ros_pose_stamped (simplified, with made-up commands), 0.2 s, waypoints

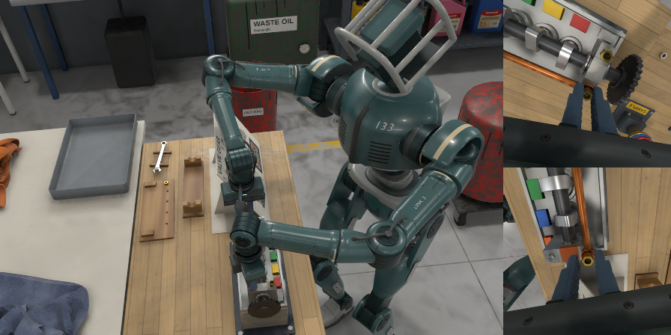R 432 -137 189, -1 -1 -100, 88 -47 0, 21. L 557 49 186, -2 -1 -100, 37 93 -1, 12. Base. Camera 968 645 1257, -43 -59 -68, -78 63 -5
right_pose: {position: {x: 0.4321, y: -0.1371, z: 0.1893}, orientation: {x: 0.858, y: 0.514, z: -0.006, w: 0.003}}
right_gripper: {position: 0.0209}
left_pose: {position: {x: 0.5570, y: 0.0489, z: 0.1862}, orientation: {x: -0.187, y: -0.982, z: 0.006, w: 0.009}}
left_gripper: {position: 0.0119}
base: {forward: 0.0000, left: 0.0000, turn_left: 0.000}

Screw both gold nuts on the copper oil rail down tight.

right_pose: {position: {x: 0.4327, y: -0.1373, z: 0.1896}, orientation: {x: 0.711, y: 0.703, z: -0.004, w: 0.002}}
left_pose: {position: {x: 0.5597, y: 0.0491, z: 0.1873}, orientation: {x: -0.326, y: -0.946, z: 0.008, w: 0.000}}
left_gripper: {position: 0.0269}
base: {forward: 0.0001, left: -0.0001, turn_left: 0.000}
